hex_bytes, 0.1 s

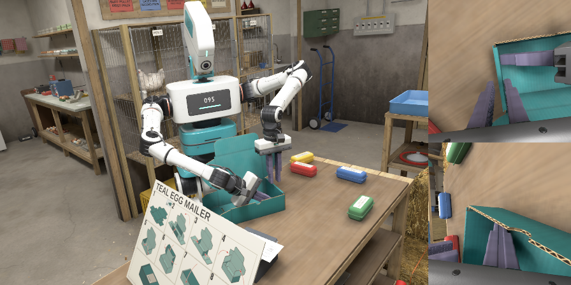R 165 642 1025, 76 61 24, -58 79 -19, 0. L 175 561 1069, 0 100 0, -95 0 -31, 19. Base. Camera 671, -4 34 94, 99 10 0

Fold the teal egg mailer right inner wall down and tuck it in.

800800800800800800FF07F87DC830800800800D8F800800800
